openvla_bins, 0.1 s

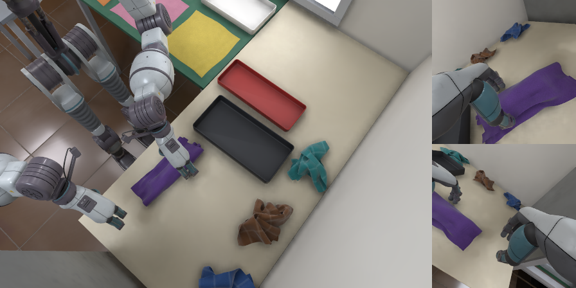R -322 204 920, -1 34 94, 83 53 -18, 39, tips 21 28 153, 30 88 155, 6 88 155. L -136 72 1059, -1 35 94, -72 -65 23, 82, tips 21 -7 153, 30 -109 155, 6 -109 155. Base. Camera 1047, 0 -34 -94

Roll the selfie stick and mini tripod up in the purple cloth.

128 128 128 128 128 128 83 128 128 128 128 128 128 128 128 128 128 128 129 128 128 128 176 128 128 128 128 128 128 128 128 128 128 128 128
